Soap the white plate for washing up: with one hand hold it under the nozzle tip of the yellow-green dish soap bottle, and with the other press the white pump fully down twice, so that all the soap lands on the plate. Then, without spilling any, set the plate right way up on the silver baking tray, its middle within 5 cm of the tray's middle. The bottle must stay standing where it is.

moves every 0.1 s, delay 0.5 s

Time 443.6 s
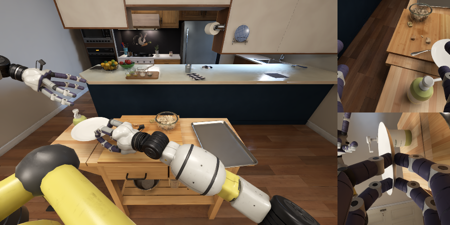C533 R407614380413522544519598490000t529490733i529512734m471512734r471489734e579621286 L347579443584548526529502404202t530617735i529384735m471383735r471617735e293566307

hold
R498501502 L501502500
R495502505 L501504502
R491504509501500500500 L501507503
R490505511e491491505 L502509504
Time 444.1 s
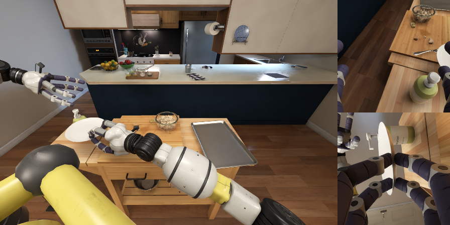C533 R403614379413522545519598490000t529490733i529512734m471512734r471489734e576622286 L346581444584547527530501405202t530617735i529384735m471383735r471617735e293566307

R491504509501500500500e493487507 L502507503
R494503507e496489505 L501505503
R497501503e498494503
Re500500500
hold
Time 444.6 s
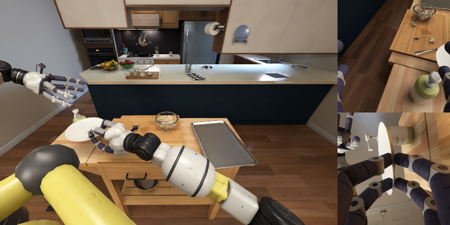C533 R400615382413522545520598491000t529490733i529512734m471512734r471489734e573619287 L346583445584548527530501405202t530617735i529384735m471383735r471617735e293566308

R500499500
L500501500
L500507500
L500513500
L500516501
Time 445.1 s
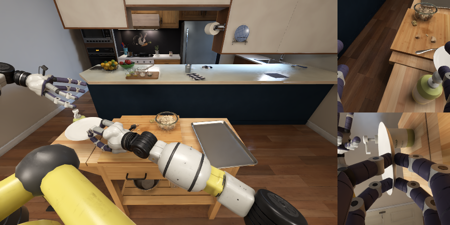C533 R397617384413522545520598491000t529490733i529512734m471512734r471489734e572616289 L346585446584547527530501405202t530617735i529384735m471383735r471617735e293566308

L500517503
L500519504
L500520504
L500519504
L500518503r500497502
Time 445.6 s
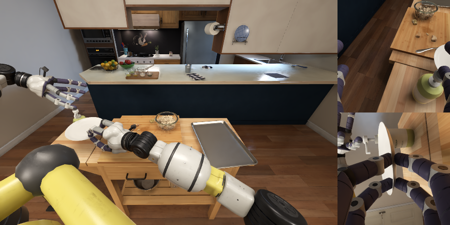C533 R397617384413522545520597491000t529490733i529512734m471512734r471489734e572616289 L346589446584547527530501405202t530617735i529384735m471383735r471617735e293566308

Lr500496502
Lr500495502
hold
Lr500494503
hold
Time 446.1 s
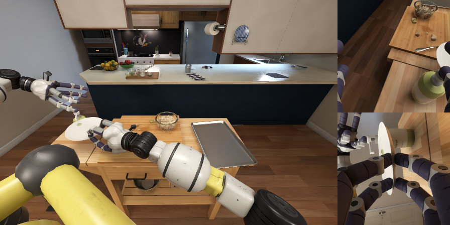C533 R397617384413522545520598491000t529490733i529512734m471512734r471489734e572616290 L346594448585547524530495405202t530617735i529384735m471383735r471620733e294566312

Lr500493503
hold
hold
Lr500492503
hold
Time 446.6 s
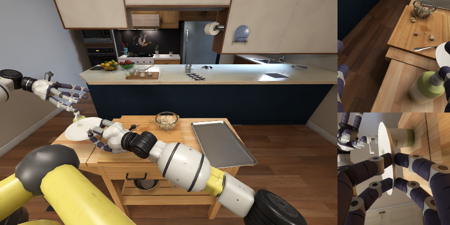C533 R397617384413522545520598491000t529490733i529512734m471512734r471489734e572616290 L346595448585547522530492405202t530617735i529384735m471383735r471619734e294566314

hold
Lr500491503
L500509501
L500502499
L500493498
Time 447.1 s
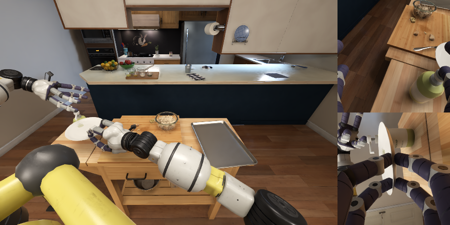C533 R397617384413522545520598491000t529490733i529512734m471512734r471489734e572616290 L346595448585547522530492405202t530617735i529384735m471383735r471619734e294566314

L500485496r500491504
L500480496e495503486
L500481498e497505492
L500484500
L500490500r500504499
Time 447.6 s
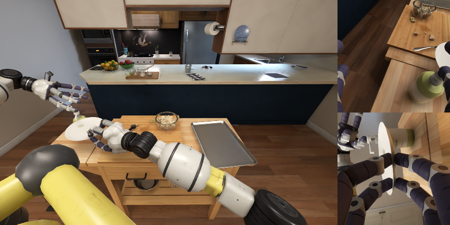C533 R397617384413522545520597491000t529490733i529512734m471512734r471489734e572616289 L346594447585548523530493405202t530617735i529384735m471383735r471618734e294565312

L500498500501500500500r500507498
L500508501r500506498
L500516501r500503498
L500518501
L500517502r500501499
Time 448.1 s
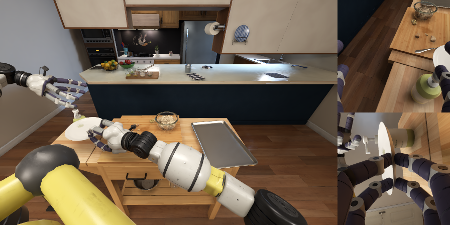C533 R397617384413522545520597491000t529490733i529512734m471512734r471489734e572616289 L347586446584548527530500405202t530617735i529384735m471383735r471610738e293567309

L499519504
L499520504
L499519503
L500517502
L500515502
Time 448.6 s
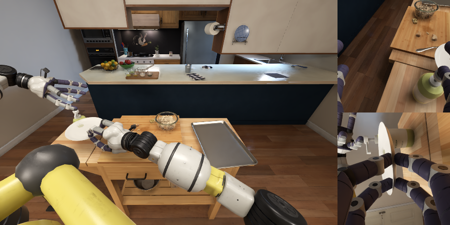C533 R397617384413522545520597491000t529490733i529512734m471512734r471489734e572616289 L347590447584548527530501405202t530617735i529384735m471383735r471616735e293567308

Lr500497502
hold
Lr500496503
Lr500496502
Lr500495502
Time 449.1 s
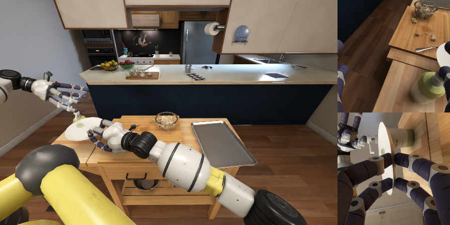C533 R397617384413522545520598491000t529490733i529512734m471512734r471489734e572616290 L346595448585547524530493405202t530617735i529384735m471383735r471619733e294566313

hold
L500511500
Lr500495502
Lr500495502
Lr500495502
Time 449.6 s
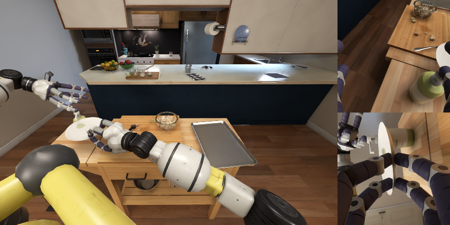C533 R397617384413522545520598491000t529490733i529512734m471512734r471489734e572616290 L346595448585547523530491405202t530617735i529384735m471383735r471619734e294566313

Lr500494502
hold
hold
hold
Lr500494503
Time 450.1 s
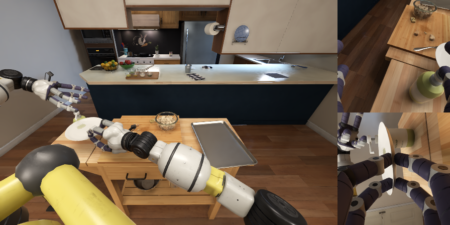C533 R397617384413522545520598491000t529490733i529512734m471512734r471489734e572616290 L346595448585547522530491405202t530617735i529384735m471383735r471618734e294566313

L500510501
L500508500
L500504499r500493503
L500497498
L500490498
